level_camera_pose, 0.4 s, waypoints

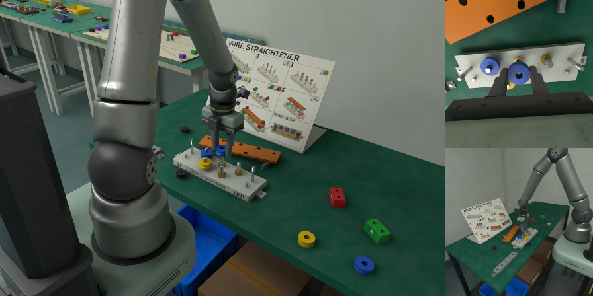R 5 545 850, 0 100 0, 78 0 -62, 37. Base. Camera 627, 1 54 84, 100 -1 0
R501636462500600500578500438037 B500500500

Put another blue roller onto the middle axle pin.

R501638463500600500578500438001
